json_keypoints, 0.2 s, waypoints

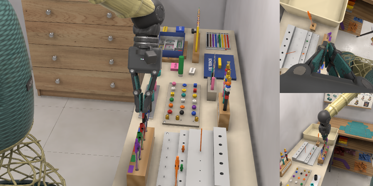R 578 -262 207, -4 -42 -91, -99 12 -1, 5. Camera 598 -1085 744, -3 85 -52, 100 3 0
{"arm": {"points": [583.7, -211.4, 315.4, 590.8, -263.2, 206.6, 566.1, -260.3, 206.5]}}

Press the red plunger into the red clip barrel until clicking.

{"arm": {"points": [580.7, -211.4, 307.7, 584.7, -262.8, 198.8, 564.8, -260.4, 198.8]}}
